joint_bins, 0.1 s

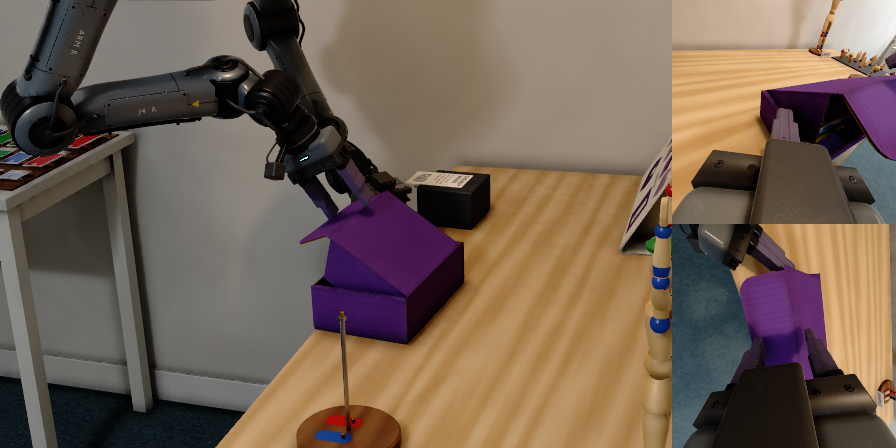R joints -34 8 -49 125 47 -53 -95, 231 -13 163, 45 25 -86, 89 -9 44, 58. L joints -25 31 -38 93 7 22 11, 301 100 87, 76 -61 -23, -63 -78 0, 0. Torso joints 690. Base. Camera 809 -1534 730, -34 87 -35, 94 35 -5

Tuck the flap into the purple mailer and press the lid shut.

128 130 132 124 116 132 139 150 128 128 128 128 128 128 128 0 128 128 128 128
